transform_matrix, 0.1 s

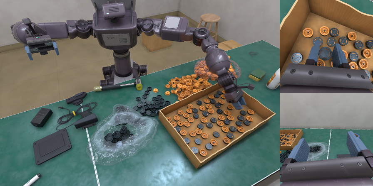R 714 -255 442, 87 48 -6, 49 -87 12, 94. L 770 735 79, 58 50 -64, 64 -77 -2, 33. Camera 1321 153 816, -68 0 -73, 3 100 -3
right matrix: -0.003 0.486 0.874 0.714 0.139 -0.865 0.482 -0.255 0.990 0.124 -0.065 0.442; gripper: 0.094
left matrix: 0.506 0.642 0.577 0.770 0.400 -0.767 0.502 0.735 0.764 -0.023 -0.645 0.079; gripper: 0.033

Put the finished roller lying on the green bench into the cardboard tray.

right matrix: -0.004 0.486 0.874 0.714 0.140 -0.865 0.481 -0.255 0.990 0.124 -0.065 0.442
left matrix: 0.505 0.642 0.577 0.773 0.400 -0.767 0.502 0.735 0.764 -0.022 -0.644 0.064; gripper: 0.025
